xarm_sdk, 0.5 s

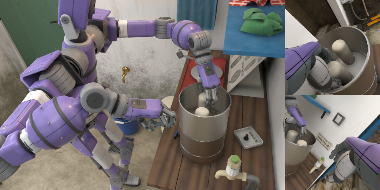R 414 -282 390, 30 9 -95, 91 26 31, 42, tips 15 18 124, 23 75 126, 6 75 125, -10 40 66. L 539 -19 275, 0 0 -100, -49 87 1, 50, tips 16 -15 124, 24 -80 126, 6 -80 125, -10 -40 66. Base. Camera 538 -721 921, -26 70 -66, 96 25 -12
right.set_servo_cartesian([414.3, -282.4, 390.4, 161.8, -0.2, 106.2])
right.set_gripper_position(372)
right.move_thumb(14.9, 18.1, 124.2)
right.move_index(23.4, 74.7, 125.7)
right.move_middle(6.5, 75.5, 125.1)
right.move_ring(-9.9, 40.2, 66.4)
left.set_servo_cartesian([538.7, -18.8, 275.1, 179.7, 0.0, -150.9])
left.set_gripper_position(442)
left.move_thumb(15.6, -14.7, 124.2)
left.move_index(23.9, -79.7, 125.6)
left.move_middle(5.9, -79.7, 125.4)
left.move_ring(-9.8, -40.4, 65.7)
base.move(0.0, 0.0, 0.0)

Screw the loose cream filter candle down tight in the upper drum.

right.set_servo_cartesian([414.1, -282.3, 390.7, 161.8, -0.2, 106.2])
right.set_gripper_position(369)
right.move_thumb(15.1, 17.9, 124.2)
right.move_middle(6.4, 74.6, 125.2)
right.move_ring(-9.9, 40.2, 66.5)
left.set_servo_cartesian([538.5, -18.3, 275.7, 180.1, 0.3, -94.6])
left.set_gripper_position(456)
left.move_thumb(15.7, -14.0, 124.2)
left.move_index(24.0, -79.9, 125.4)
left.move_middle(6.0, -79.8, 125.3)
left.move_ring(-9.8, -40.4, 65.9)
base.move(-0.2, 0.0, 0.0)
